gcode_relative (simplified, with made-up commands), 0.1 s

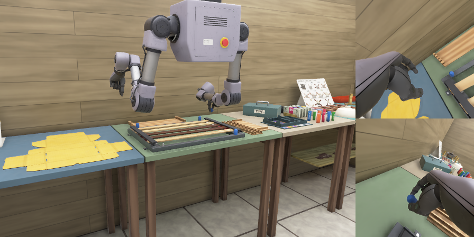R 485 -390 97, 31 -5 -95, 23 -97 13, 9, tips 14 29 124, 22 60 126, 5 45 62, -12 43 55, -28 40 51. L 429 299 259, 0 0 -100, -100 -1 0, 26, tips 15 -18 124, 23 -75 125, 5 -43 74, -11 -40 66, -27 -38 59. Base. Camera -1107 710 462, 87 -45 -22, -46 -89 0

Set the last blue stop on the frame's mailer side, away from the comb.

T1 G91 G1 X2.5 Y5.3 Z0.2 A1.8 B-3.5 C-1.4 S0.0
T2 G91 G1 X0.0 Y0.0 Z0.0 A0.0 B0.0 C0.0 S26.1
